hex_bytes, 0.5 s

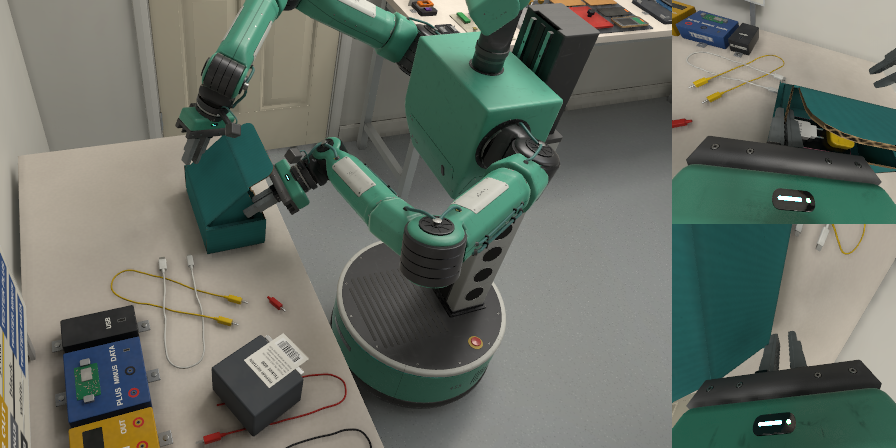R -218 832 1007, -34 93 -13, -65 -33 -68, 14. L -82 879 909, -81 48 -34, -41 -4 91, 2. Base. Camera 979, 8 70 71, 99 -12 0

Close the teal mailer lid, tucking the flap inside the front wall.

9B2979A2CA2E898BA7E008007FB801800800800FFF800800800
